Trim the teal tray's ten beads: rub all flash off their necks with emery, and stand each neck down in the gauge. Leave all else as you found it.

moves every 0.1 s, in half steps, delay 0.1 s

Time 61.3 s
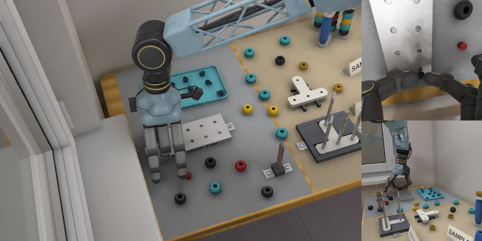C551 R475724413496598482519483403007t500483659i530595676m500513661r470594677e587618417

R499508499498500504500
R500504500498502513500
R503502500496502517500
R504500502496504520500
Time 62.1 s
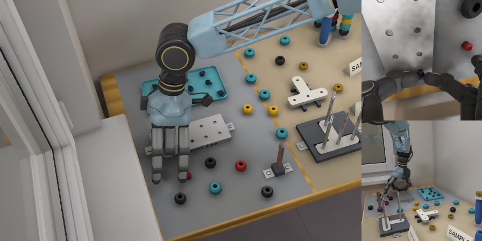C551 R475726413476595478519483403007t500483659i530595676m500513661r470594677e602622420

R506502500495502521500
R506502500495502521500
R504502502498502513500
hold
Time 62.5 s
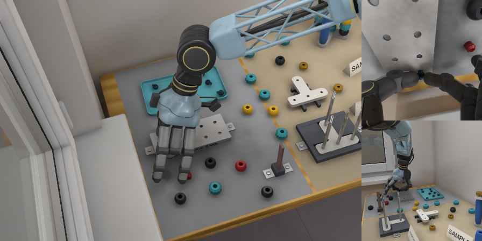C551 R476726413462590476520483404007t500483659i530595676m500513661r470594677e612628422

hold
hold
R503502500m500489494
R504502502t500507496m500490495
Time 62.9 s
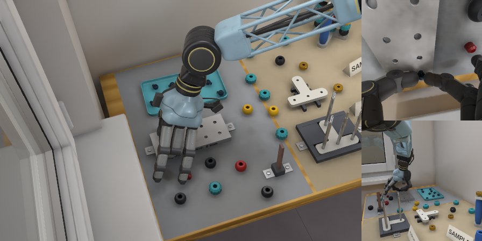C551 R476726413462589476520483403007t500483658i530595676m500513661r470594677e612628422

Rt500506496m500491495
Rt500505497m500492496
Rm500493496
hold
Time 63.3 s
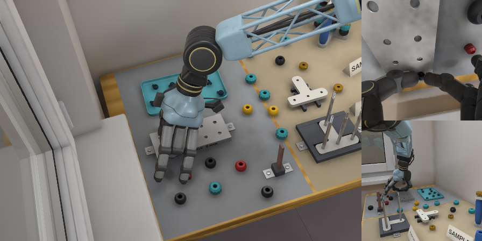C551 R476726413462589476520483403008t500483658i530595676m500513661r470594677e613628422

Rt500503498m500495497
Rt500501499m500498499
Rt500499500m500500501
Rm500501500
Rt500498500
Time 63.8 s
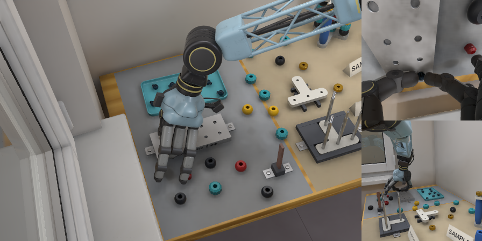C551 R476727413462589476520483403008t500482658i530595676m500514661r470594677e612628422

Rm500502500
Rt500496500m500504500
Rm500503500
hold
Rt500497500
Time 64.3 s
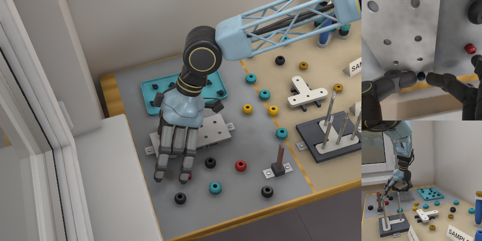C551 R476727413462589476520483403016t500478658i530595676m500517661r470594677e612628422

hold
Rt500498501
R500498500
R500490500
R500480500t500500501
R501476499t500502500i500515492m500501500r500515492
